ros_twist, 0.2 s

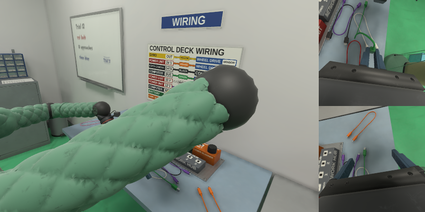R 632 -137 105, 20 -71 -68, -96 -27 0, 110. L 577 98 108, 11 -70 -71, -99 -15 0, 14. Base. Camera 268 -576 587, 60 73 -34, 78 -62 4

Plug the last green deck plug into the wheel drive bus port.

right_twist: {linear: {x: 0.011, y: -0.007, z: -0.008}, angular: {x: -0.02, y: -0.01, z: -0.04}}
right_gripper: {position: 0.110}
left_twist: {linear: {x: 0.000, y: 0.000, z: 0.000}, angular: {x: 0.00, y: 0.00, z: 0.00}}
left_gripper: {position: 0.000}
cmd_vel: {linear: {x: 0.000, y: 0.000}, angular: {z: 0.00}}
